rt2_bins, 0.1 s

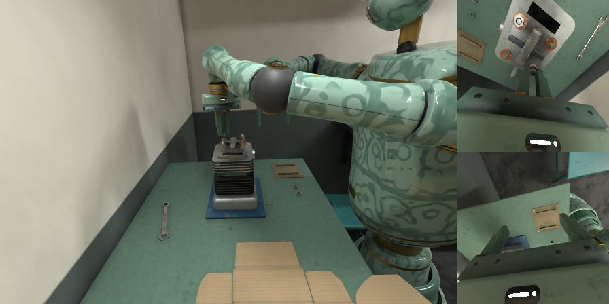R 398 -296 181, 0 0 -100, -99 -16 0, 104. L 550 -36 228, -1 0 -100, 89 46 -1, 12. Base. Camera 380 678 458, 20 -90 -38, -98 -19 -6

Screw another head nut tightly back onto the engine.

0 128 128 128 128 128 128 14 128 128 128 128 128 106 255 128 128 128
